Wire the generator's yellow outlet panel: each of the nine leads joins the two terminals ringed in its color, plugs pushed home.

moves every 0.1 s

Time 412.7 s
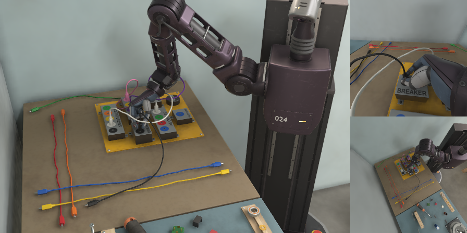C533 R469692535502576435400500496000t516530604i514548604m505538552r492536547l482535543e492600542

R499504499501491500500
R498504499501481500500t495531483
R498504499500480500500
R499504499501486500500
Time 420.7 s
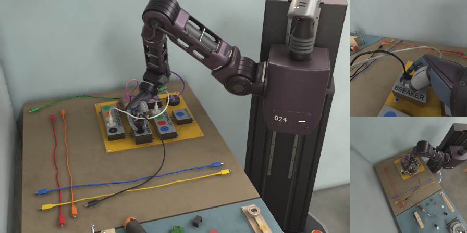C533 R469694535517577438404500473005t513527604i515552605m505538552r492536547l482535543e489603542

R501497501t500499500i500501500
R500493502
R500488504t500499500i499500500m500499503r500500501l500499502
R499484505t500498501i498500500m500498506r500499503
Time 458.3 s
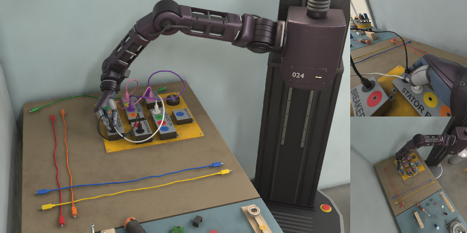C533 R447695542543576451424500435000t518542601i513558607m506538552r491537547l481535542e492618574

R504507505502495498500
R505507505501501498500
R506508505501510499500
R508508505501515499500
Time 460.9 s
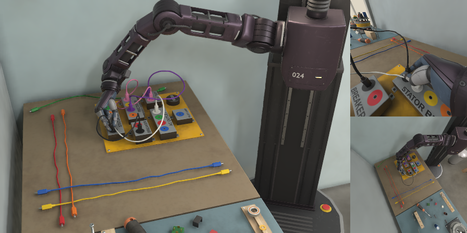C533 R448696542543576451424501435000t519545600i512560607m506539552r491537547l481535542e492618574

Rt498518488i509453476
hold
hold
R505506506t497513492i508458481
R505504506t497510495i507461485
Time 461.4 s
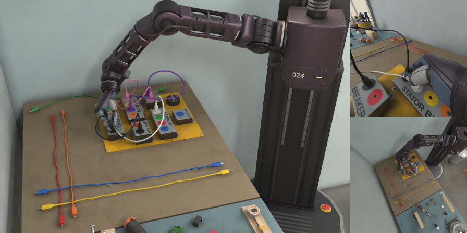C533 R448696542543576451424501435000t519545599i512560607m506539552r491537547l481535542e492618574

R505503506t496507497i506464487
R505501506t496505498i506466489
R505500506t496505497i505468489
R505500505t496506497i505469490
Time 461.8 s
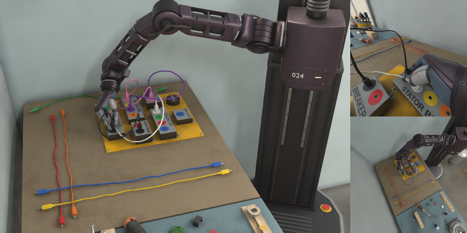C533 R448695542543576451424501435000t518541602i512559608m506539553r491537547l481535542e492617574

R504501505i504471490
Rt498510496i503473491
Rt499510496i502474491
hold
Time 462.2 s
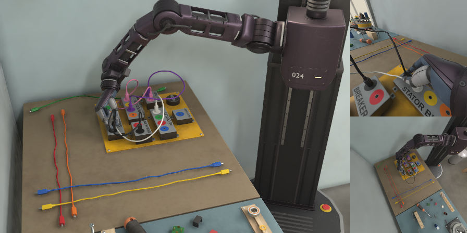C533 R448695542544576451424502435000t514536603i512556607m506539553r491537547l481535542e492617574

Ri504475492
hold
R503503505501499500500t501516493i505470489m500499500r500499501l500500501
R502504504501497500500t503526486i508461480
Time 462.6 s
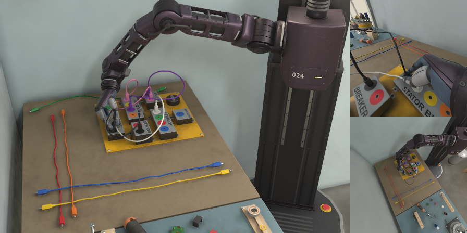C533 R448695542544576451424502434000t514536604i512556607m506539553r491537547l481535542e492617574

R501506503t504529482i509457476
R501507503500504499500r500500499
R503508503500511499500e501495505
R504508503501516499500e503488505
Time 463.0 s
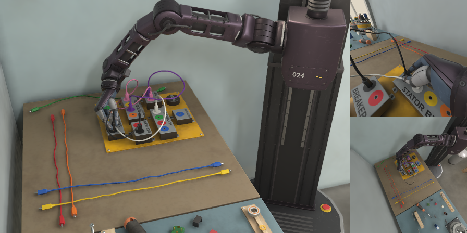C533 R448695542542575449422501437000t515537603i513555607m506538553r491536547l481535543e492617574

R504508503501514499500m499500500e503490503
R503507504502504499500
R502507505501495499500
R502507505501489498500
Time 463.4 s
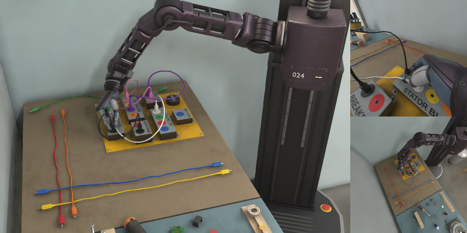C533 R448696541538576447418501443000t517541601i512557607m505539552r491536547l481535543e493615574

R502507504500489498500t500524486
R502506504501493499500
hold
R503505504
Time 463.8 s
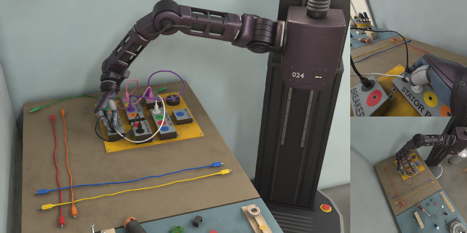C533 R447696542543576451424501435000t519544600i512559608m505538553r491536547l481535543e492618575

hold
hold
R503504504
R503503504t497516491i508458481l501500499
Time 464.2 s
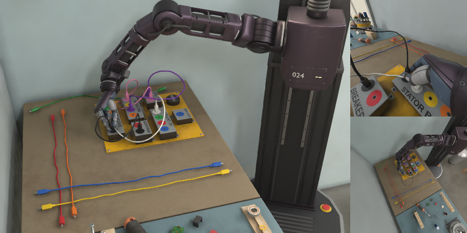C533 R447696542543576451424501435000t520544600i512559608m505538553r491536547l481535543e492618575

R503502504t496512493i507462484r500501500
R504501504t496509495i507465487
R504500504t496508496i506467488
R504500504t496507497i506469489
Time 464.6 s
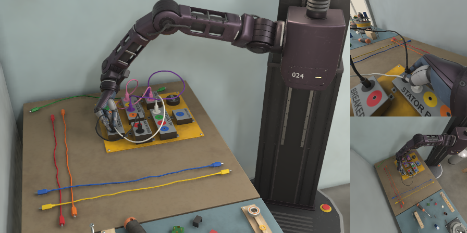C533 R447696542543576451424502435000t519542601i512558608m505538553r491536547l482535542e492617574

R504500504t496507497i505471490
Ri505472491
Rt497509496i505473491
hold
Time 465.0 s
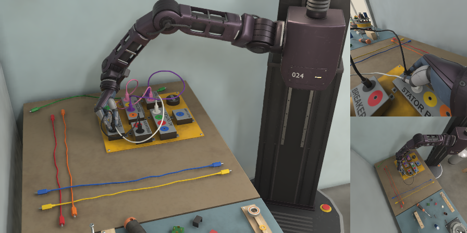C533 R448695542543576451424502435000t517537603i512556607m505538553r491537547l482535542e492617574

Rt497510496i504475492
hold
Rt497509496i504476492l500500501
R502501503t497504498i503483495m500499502r500500501l501499502
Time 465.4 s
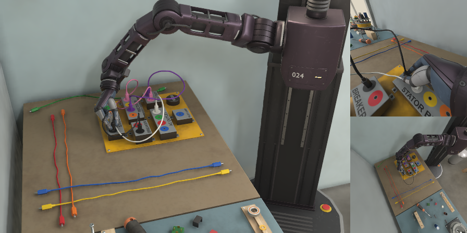C533 R448695542543576451424502435000t516536604i512555607m505538553r491537547l482535542e492617574

R501500501t497495500i502492497m500500504r500499504l501498506
R499499499500500500500t497491501i501498498m500499505r500498507l501498506
R498498497t497491500i500499498m500499507r500498506
R498499496m500498504l500500503
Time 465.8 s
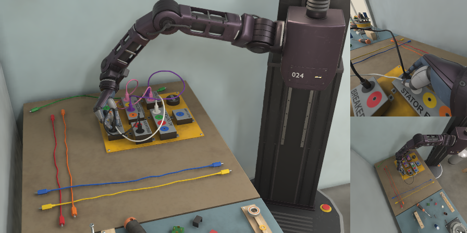C533 R447695542543576451424502435006t513527604i513553605m505537559r492535553l482533549e492617574

R498500496t499497500m500499503r500499502
Rt500500501m500500501
R500499498t500501500m500501501
R501496499
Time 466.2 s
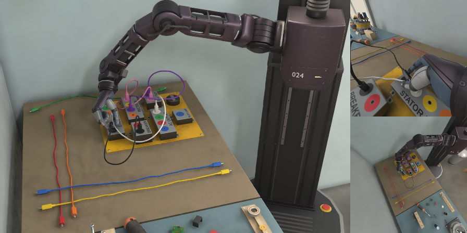C533 R446695541544576451424502435008t512524605i513553605m505536562r492534555l482533550e492618574

R502492499499500501500
R502489499
R502488499
R502489499
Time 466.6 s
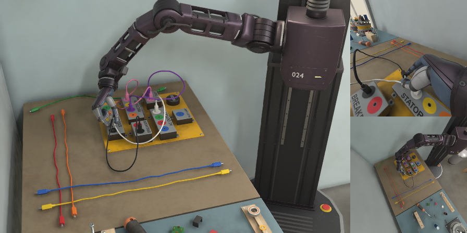C533 R446692540543576451424501435007t512525604i513553605m505537562r492534555l482533550e493615573

R502492499
hold
R501498500
hold
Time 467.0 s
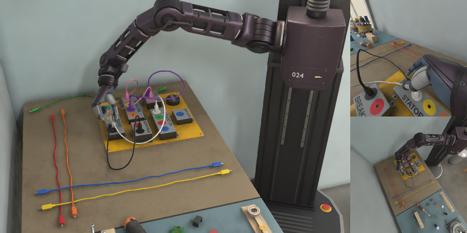C533 R446690540543576451424501435007t512525604i513553605m505537562r492534555l482533550e493614572

hold
hold
hold
hold
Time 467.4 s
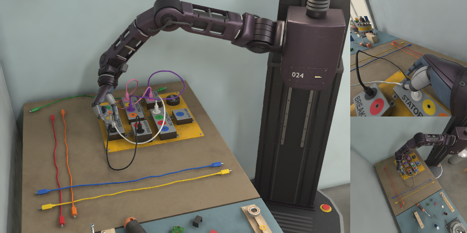C533 R446690540543576451424501435007t512525604i513553605m505537562r492534555l482533550e493614572

R501494500500500501500t500499500i500501500
R502487500
R502474500e505484499
R502462500e508478497
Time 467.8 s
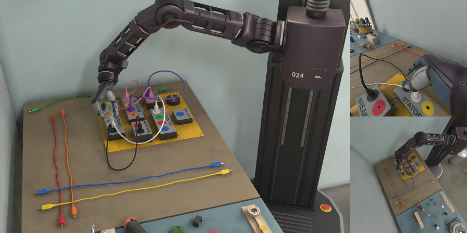C533 R446685540542576451424500435009t512524604i513554605m505537562r492534555l482533550e495610572

R501451499e511473496
R502446499
R502447500
R502453500499500500500
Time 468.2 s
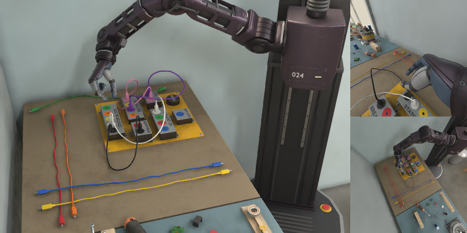C533 R447666540542576451424500435009t512524604i513554605m505537562r492534555l482533550e500599569

R501466500e508486503
R501479500e504492506
R501490500e501497506
hold
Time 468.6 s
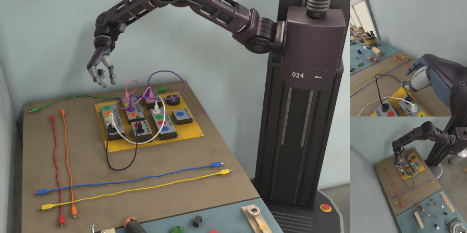C533 R447656540542575450424499435009t512524604i513554605m505537562r492534555l482533550e503594570

hold
hold
R501499500 B503501500
B512503500
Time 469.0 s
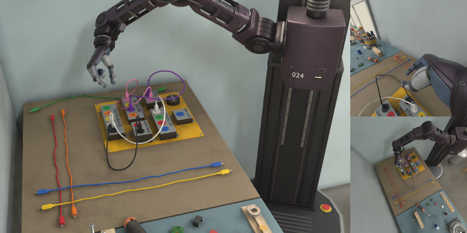C533 R447656540542575450424499435009t512524604i513554605m505537562r492534555l482533550e503594570

B525507500
B537511500
B547514500
B555516501
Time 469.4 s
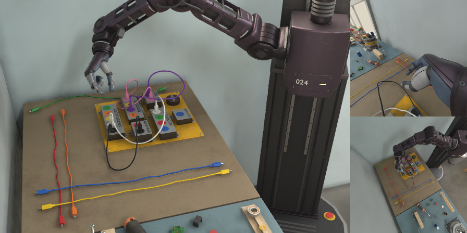C533 R447656525542575450424499435009t512524604i513554605m505537562r492534555l482533550e504594555

B561517501
B562518500
B561517500
B555516500
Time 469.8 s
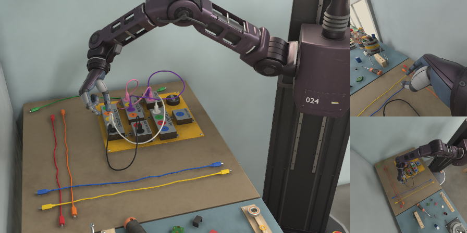C533 R448656501542576450424500435009t512524604i513554605m505537562r492534555l482533550e504594528

B549514501
B539512500
B528508500
B515504500
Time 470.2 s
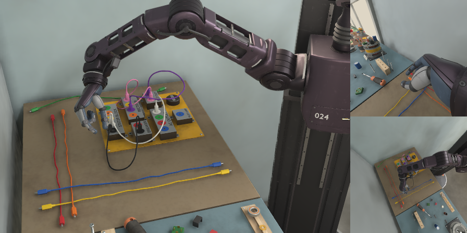C533 R448656479542576450424500435009t512524604i513554605m505537562r492534555l482533550e505594510

hold
hold
hold
hold
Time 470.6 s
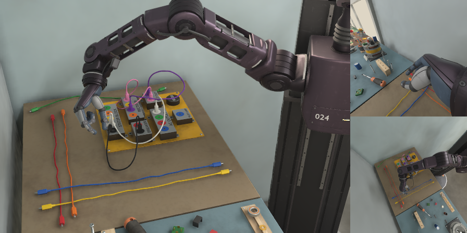C533 R448656479542575450424499435009t512524604i513554605m505537562r492534555l482533550e505594509

hold
hold
hold
hold
R501500502501499501500
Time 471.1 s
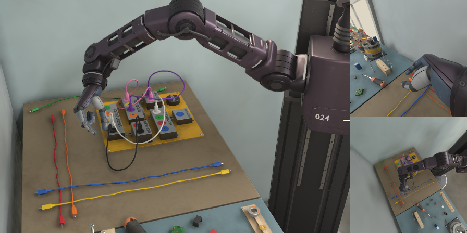C533 R448656478542576450424499435009t512524604i513554605m505537562r492534555l482533550e505594509

R501500504503498503500
R500501509506497505500
R500502514509495508500
R500503519511494511500
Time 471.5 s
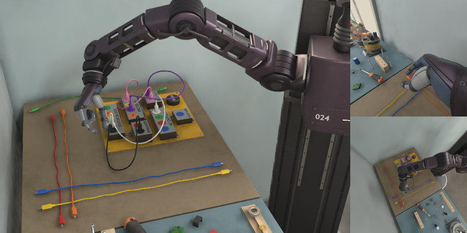C533 R448656482539581457427500432009t512524604i513554605m505537562r492534555l482533550e505594508

R500504521512493512500
R500504522513492513500
R500504522513492514500
R500504522512492514500
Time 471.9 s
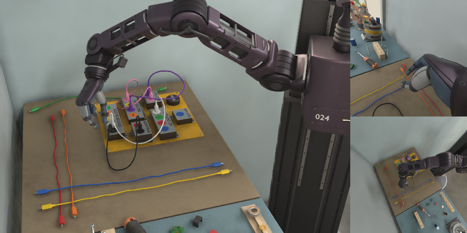C533 R447659491528593475434500425009t512524604i513554605m505537562r492534555l482533550e507591506

R500504522511492514500e505493502
R500504522511493515500e506492503
R501504522511494515500
R501504520510498514500e507494494
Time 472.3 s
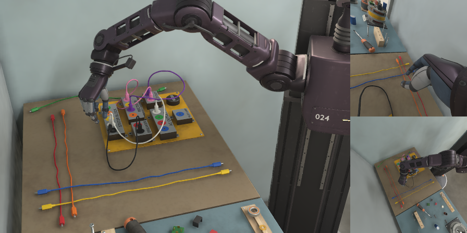C533 R446661500511599491442499419009t512524604i513554605m505537562r492534555l482533550e510588507

R500504518509503513500e507495488
R500504517509509512500e508495485
R500503516508513510500e509493487
R501503515508515509500e510493487
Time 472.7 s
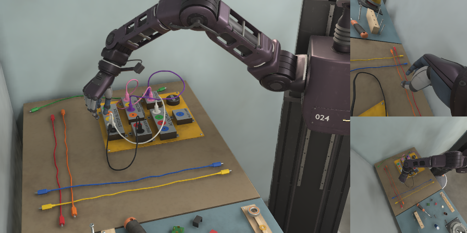C533 R445662506496600501437498423009t512524604i513554605m505537562r492534555l482533550e513585502

R501503514509516509500e509495487
R500504514509517508500
R500504514510517508500
R500504514510517507500
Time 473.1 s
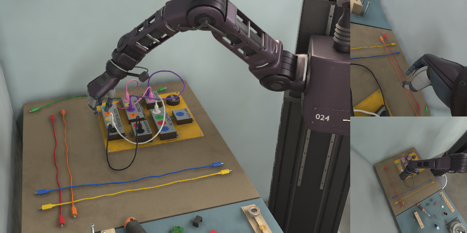C533 R445664514486598516420498440009t512524604i513554605m505537562r492534555l482533550e517584497

R500503513510516507500
R500503513510516506500
R500504514511517506500
R499504514511517505500
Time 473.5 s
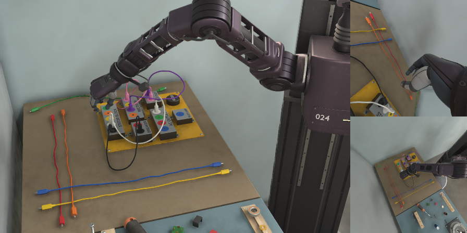C533 R444665520483593533409498459009t512524604i513554605m505537562r492534555l482533550e518587487

R499504514512516505500e500517477
R499504514512516504500e499517480
R499505514512517503500e497519482
R498509515513516503500e494525481
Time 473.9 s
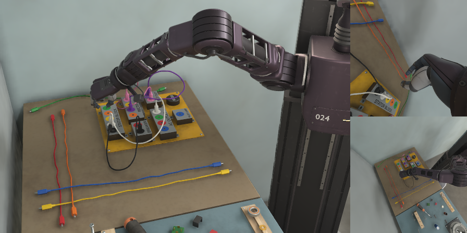C533 R444667525487587548403498477009t512524604i513554605m505537562r492534555l482533550e518593479

R497516516514514503500
R498526519515512502500
R497534521516511501500
R498536521516509501500
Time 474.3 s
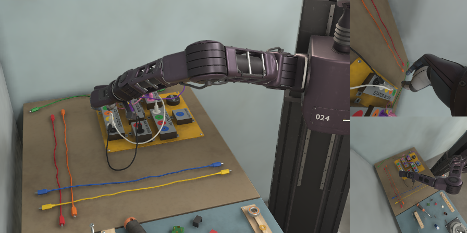C533 R443676533496574568400498497009t512524604i513554605m505537562r492534555l482533550e514609471

R498533519515507501500
R500524514511505500500
R500516509507503500500
hold
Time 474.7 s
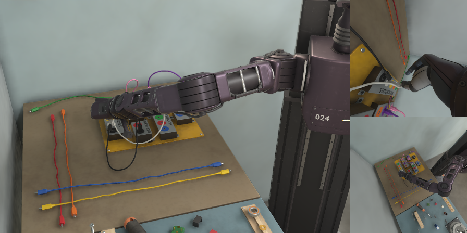C533 R442685539501563578400497504009t512524604i513554605m505537562r492534555l482533550e511625469

hold
hold
R502504500500499500500
R504510499500498500500
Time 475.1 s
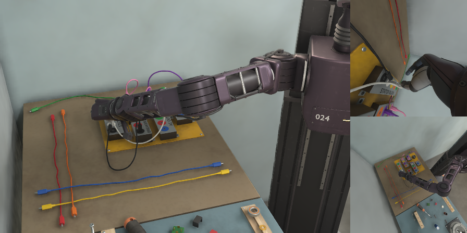C533 R442687540501561579400497504009t512524604i513554605m505537562r492534555l482533550e511627468

R505518497500496500500
R506522496499496500500
R505521498500496500500
R504516499
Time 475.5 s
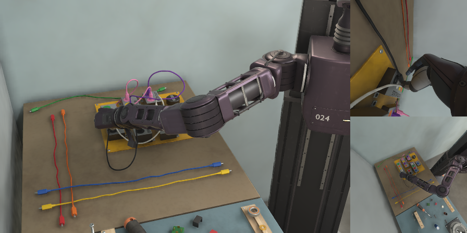C533 R443694539498562579400497499009t512524604i513554605m505537562r492534555l482533550e513639465

R502510500500499500500
R501506500
hold
hold
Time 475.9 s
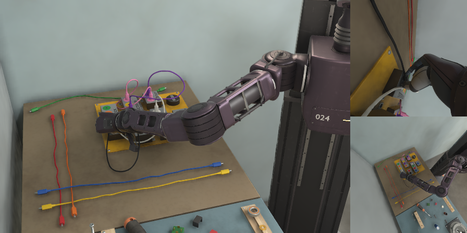C533 R444697538497562579400497498009t511524604i513554605m505537562r492534555l482533550e514643464

hold
Rt502500500
hold
Rt502503500i500498500
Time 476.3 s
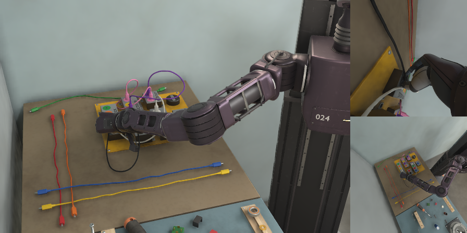C533 R444697538497562579400497498009t511524604i513554605m505537562r492534555l482533550e514643464

Rt501504500i500497500
Ri500497500
Rt501504500i500496500
Rt501504500i500496500
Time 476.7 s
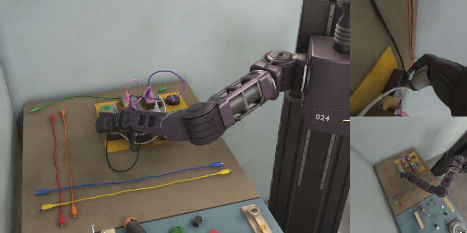C533 R444697538497562579400497498004t511527604i513551605m505537562r492534555l482533550e514643464

Rt501500500i500499500
Rt502509497i501492497m500500499l500500499
Rt503520492i503482492m500500497r500500498l500500498
Rt503519493
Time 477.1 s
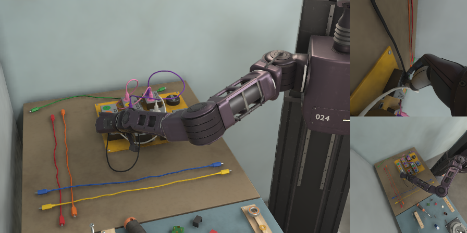C533 R444698538497562579400497498001t511530604i513549604m505537561r492534554l482533549e514643464

Rt503512496i502490496m500500497r500500497l501500498
Rm500500497l501500498
Rr500500498
Rm500500497r500500498l500500498
hold
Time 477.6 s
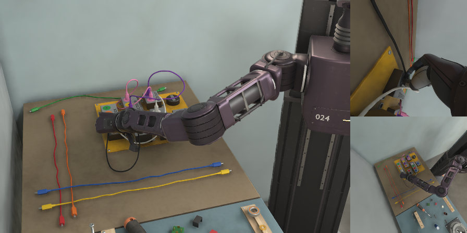C533 R444697538497562579400497498001t512530604i514549604m505537556r492533551l482533546e514643464

R501498500t501510497m500500498r500500498l500500498
R501494500i501491497m500500498r500500498
R501491500
R501489500t502509497m500500498r500501498l500501498
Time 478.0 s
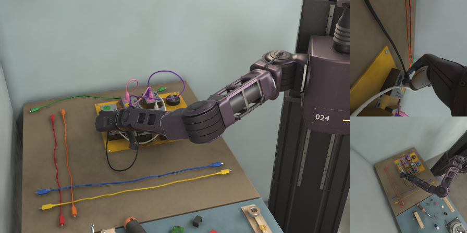C533 R444696538497562579400497498001t512530604i513549605m505537554r492533549l482533545e514642464

R501490501m500501498
hold
Rr500501499l500501499
R502499500
hold
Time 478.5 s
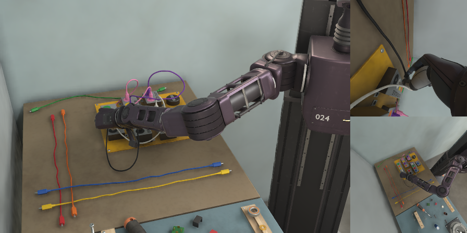C533 R444694539497562579400497498002t512529604i513549605m505538553r492535547l482535543e514640464

Rr499501500
R501498500499501500500
R500496500
R500491501496504500500
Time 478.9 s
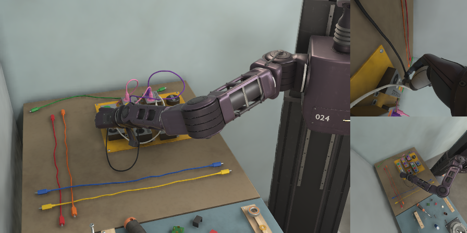C533 R444693538498562578400497499002t512529604i513549605m505538552r491535547l482535542e513638464

R500487501494508501500
R501485501491512501500
R500484502489515501500
R500484502488516502500
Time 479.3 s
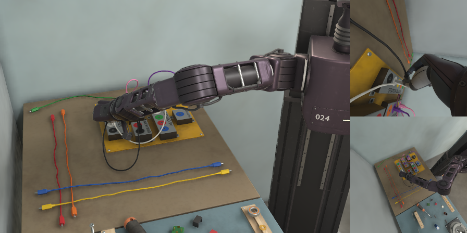C533 R444688538508570571401497514002t512529604i513549605m505538552r491535547l482535542e508618474

R501483502487516502500
R501483501487516503500
R501483501487516503500
R501484502488517504500
